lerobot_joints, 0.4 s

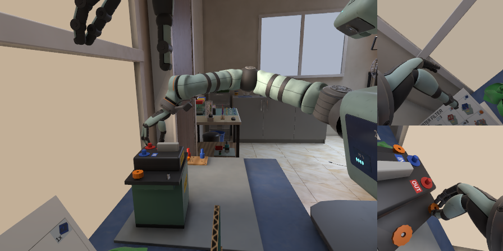R joints 108 64 -88 87 106 -61 44, 644 -178 198, 0 0 -100, 93 38 0, 14, tips 12 26 105, 20 53 105, 5 52 104. L joints 144 86 -93 108 -120 84 -149, 538 238 445, 34 0 -94, -94 0 -34, 81, tips 13 10 103, 18 -89 104, 3 -90 105. Torso joints 180. Base. Camera 426 501 413, 15 -96 -22, -99 -15 -4
{"right_j1.pos": 108.5, "right_j2.pos": 64.4, "right_j3.pos": -88.0, "right_j4.pos": 87.0, "right_j5.pos": 106.3, "right_j6.pos": -60.9, "right_j7.pos": 44.5, "right_grip.pos": 17, "right_thumb_x.pos": 12.4, "right_thumb_y.pos": 25.8, "right_thumb_z.pos": 104.9, "right_index_x.pos": 19.8, "right_index_y.pos": 52.6, "right_index_z.pos": 105.2, "right_middle_x.pos": 5.1, "right_middle_y.pos": 51.9, "right_middle_z.pos": 104.4, "left_j1.pos": 144.4, "left_j2.pos": 86.3, "left_j3.pos": -93.2, "left_j4.pos": 107.9, "left_j5.pos": -120.4, "left_j6.pos": 84.4, "left_j7.pos": -149.4, "left_grip.pos": 100, "left_thumb_x.pos": 12.7, "left_thumb_y.pos": 10.3, "left_thumb_z.pos": 103.3, "left_index_x.pos": 17.8, "left_index_y.pos": -89.0, "left_index_z.pos": 104.3, "left_middle_x.pos": 3.4, "left_middle_y.pos": -89.5, "left_middle_z.pos": 105.2, "t1.pos": 179.9, "forward.pos": 0.0, "left.pos": 0.0, "turn_left.pos": 0.0}

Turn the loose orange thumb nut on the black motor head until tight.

{"right_j1.pos": 122.6, "right_j2.pos": 51.6, "right_j3.pos": -106.5, "right_j4.pos": 84.5, "right_j5.pos": 105.5, "right_j6.pos": -86.1, "right_j7.pos": 117.6, "right_grip.pos": 17, "right_thumb_x.pos": 12.5, "right_thumb_y.pos": 26.2, "right_thumb_z.pos": 104.6, "right_index_x.pos": 19.8, "right_index_y.pos": 52.8, "right_index_z.pos": 105.1, "right_middle_x.pos": 5.1, "right_middle_y.pos": 52.3, "right_middle_z.pos": 105.1, "left_j1.pos": 144.3, "left_j2.pos": 86.1, "left_j3.pos": -93.2, "left_j4.pos": 107.6, "left_j5.pos": -120.3, "left_j6.pos": 84.4, "left_j7.pos": -149.5, "left_grip.pos": 100, "left_thumb_x.pos": 12.7, "left_thumb_y.pos": 10.3, "left_thumb_z.pos": 103.3, "left_index_x.pos": 17.8, "left_index_y.pos": -89.0, "left_index_z.pos": 104.3, "left_middle_x.pos": 3.4, "left_middle_y.pos": -89.5, "left_middle_z.pos": 105.2, "t1.pos": 179.3, "forward.pos": 0.0, "left.pos": -0.1, "turn_left.pos": 0.0}
